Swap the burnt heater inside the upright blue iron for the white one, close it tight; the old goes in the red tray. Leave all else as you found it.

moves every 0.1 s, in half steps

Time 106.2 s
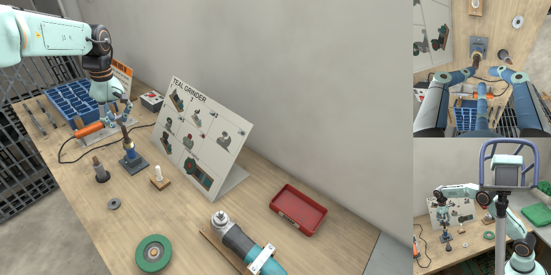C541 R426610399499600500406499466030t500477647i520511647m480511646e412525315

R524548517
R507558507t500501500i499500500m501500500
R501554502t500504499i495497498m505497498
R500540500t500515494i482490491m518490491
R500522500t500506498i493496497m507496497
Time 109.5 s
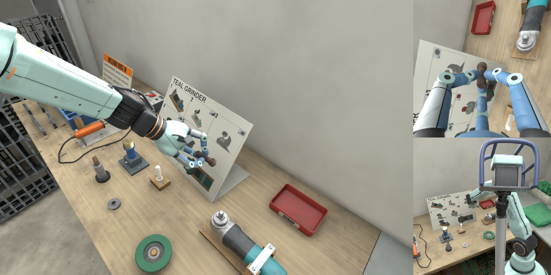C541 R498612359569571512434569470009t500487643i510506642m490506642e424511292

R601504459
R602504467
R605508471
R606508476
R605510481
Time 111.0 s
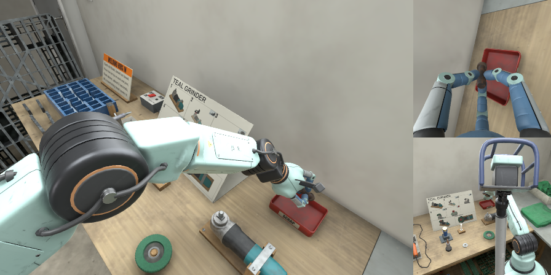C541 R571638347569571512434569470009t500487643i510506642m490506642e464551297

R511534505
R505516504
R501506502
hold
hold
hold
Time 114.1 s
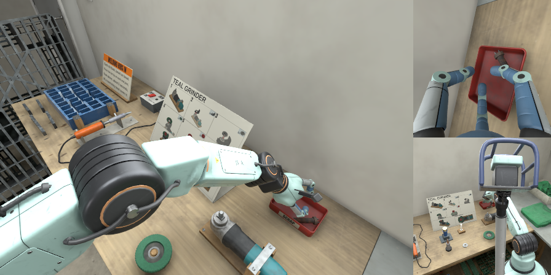C541 R573645348570571512435570470033t500476647i522513646m479512646e467560298

R486410498t500503499i496498499m504497499
R480400500t500509496i488493495m512493495
R464402498t500503499i497498499m504498499
R446410500t500498501i502501501m497502501
R425434502
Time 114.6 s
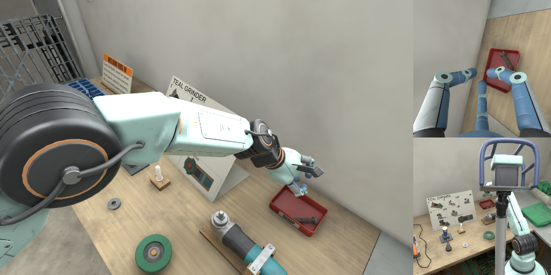C541 R564620348570570512435570470024t500479646i517510645m483510645e458539295

R409454504i504502502
R400474505m498501501
R396488506
R391496506
R393498508
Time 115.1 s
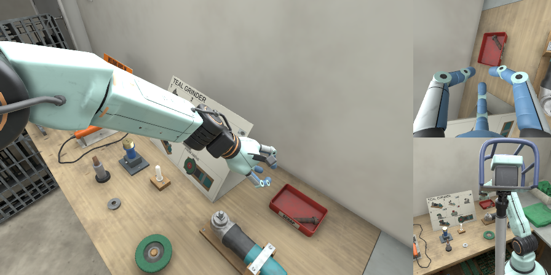C541 R536615349570570512435570470030t500477646i520511646m480512647e443521292

R392500511499500506500
R394502514497500510500
R396502520497502517500
R397502525496502525500
R398502529495500531500
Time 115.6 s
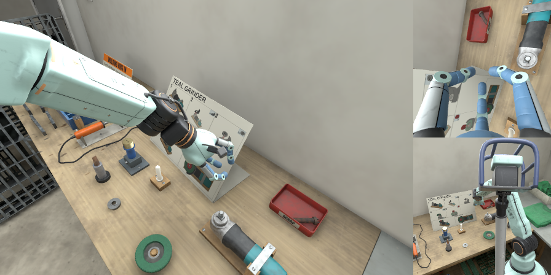C541 R507615354560579510426560469030t500477646i520511646m480512647e430513291

R400504535494500533500
R403506540493500535500
R402506546492500537500
R403508550494498539500
R404508552495498538500
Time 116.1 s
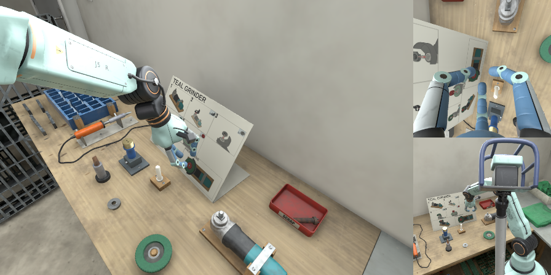C541 R481616365532594505412532466030t500477646i520511646m480512647e425513294

R408510551496500535500
R410516550494500533500
R422536546495500531500
R436556538495500528500
R460568524496500522500
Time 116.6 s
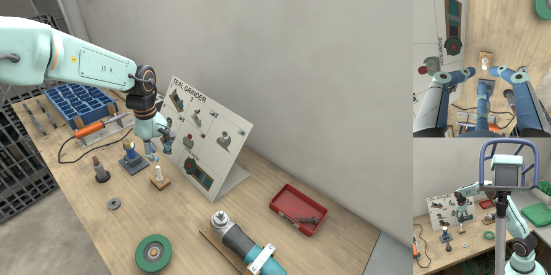C541 R460625376506600501406506466030t500477646i520511646m480512647e425520304

R479572512497500517500
R493556505
R498536501502500503500
R500518500
hold
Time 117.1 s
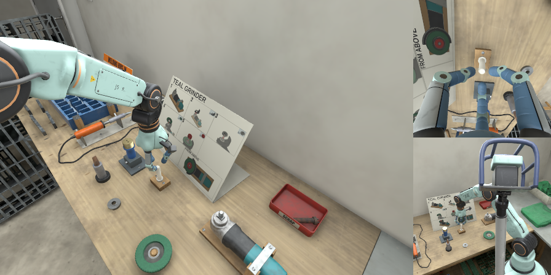C541 R458636377500600500406500466030t500477646i520511646m480512647e428527310

hold
hold
R500510500
R500524500
R501542502
R501552502t500504500i497498500m503498500
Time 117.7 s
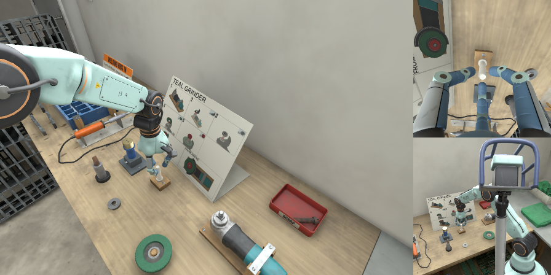C541 R458643377500600500406500466030t500477646i520511647m480512647e429529311

R500546500t500507497i490494495m510494495
R500532500t500503500i497498500m503498500
R500514500t500509496i488493494m512493494
Rt500517492i480489487m520488487
Rt500520489i475486482m525486482
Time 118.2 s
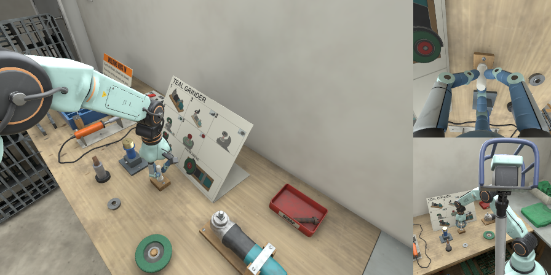C541 R458648377500600500406500466010t500486644i511506643m488506643e430532314

R500500500t500519489i475487482m525486481
Rt500524484i469483474m531483473
hold
hold
R500488500i470484474
R500474500
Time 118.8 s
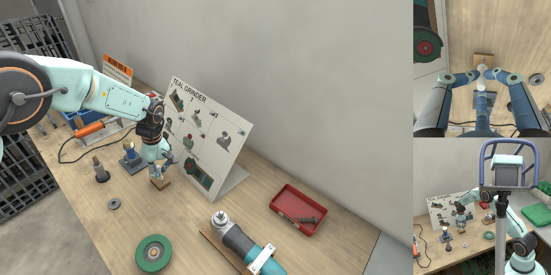C541 R458648377500600500406500466009t500487643i511505643m489506643e430532313

R500452500
R500430500
R497408502
R490398507
R472406520
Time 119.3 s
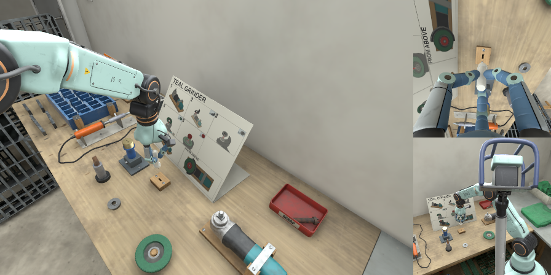C541 R457628378501600501406501466009t500487643i511505643m489506643e426523307

R453426534
R434454552
R419478563
R415492566
R418498564
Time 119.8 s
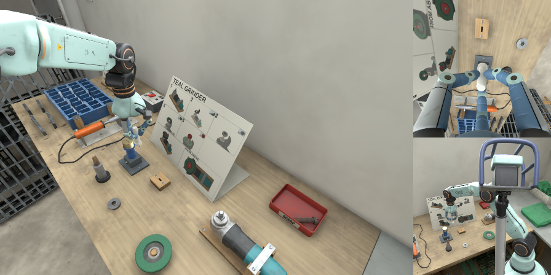C541 R439616392501600500406501466009t500487643i511505643m489506643e418524312

R433504551
R449510539
R474516521
R490520510
R498514501
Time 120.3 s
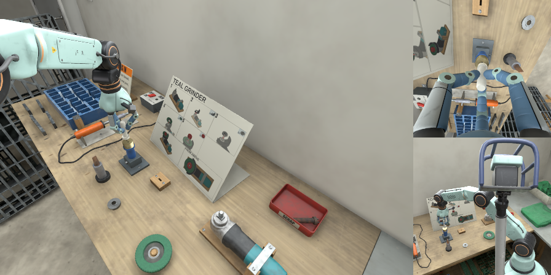C541 R428619401501600500406501466009t500487643i511505643m489506643e413530319

hold
hold
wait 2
R501502502
R501506502
R501508502
